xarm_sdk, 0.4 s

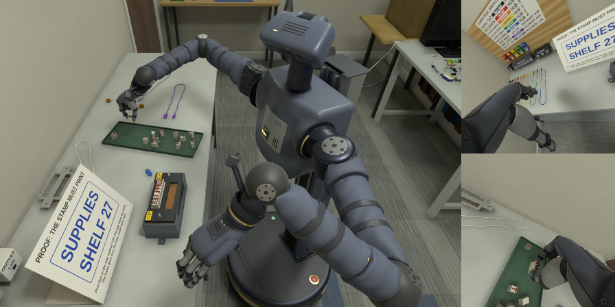R 513 -461 964, 1 0 -100, 73 -68 1, 6, tips 15 31 124, 16 61 126, 7 44 64, -10 41 57, -22 41 52. L 460 338 1114, 0 0 -100, -100 0 0, 96, tips 15 12 123, 21 -106 124, 4 -106 125, -12 -107 122, -28 -104 102. Base. Camera 550 642 1690, -30 -68 -67, -91 41 0
right.set_servo_cartesian([512.5, -461.5, 963.7, 179.6, -0.2, 46.8])
right.set_gripper_position(55)
right.move_thumb(15.1, 31.1, 124.1)
right.move_index(15.7, 60.8, 125.6)
right.move_middle(6.6, 44.0, 63.9)
right.move_ring(-10.0, 40.9, 56.9)
right.move_little(-21.5, 40.9, 51.5)
left.set_servo_cartesian([460.4, 338.5, 1113.9, 179.9, 0.0, -90.0])
left.set_gripper_position(850)
left.move_thumb(15.1, 12.0, 123.1)
left.move_index(21.1, -105.7, 124.2)
left.move_middle(4.0, -106.2, 125.3)
left.move_ring(-12.5, -106.9, 121.5)
left.move_little(-28.1, -104.4, 102.2)
base.move(0.0, 0.0, 0.0)

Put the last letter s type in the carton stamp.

right.set_servo_cartesian([491.4, -336.9, 963.0, 180.1, -0.1, 53.2])
right.set_gripper_position(0)
right.move_thumb(16.2, 45.1, 119.9)
right.move_index(17.8, 46.7, 121.0)
right.move_middle(6.6, 44.4, 62.9)
right.move_ring(-10.2, 43.0, 55.6)
right.move_little(-21.6, 42.0, 51.3)
left.set_servo_cartesian([460.7, 338.6, 1114.1, 180.0, 0.0, -90.0])
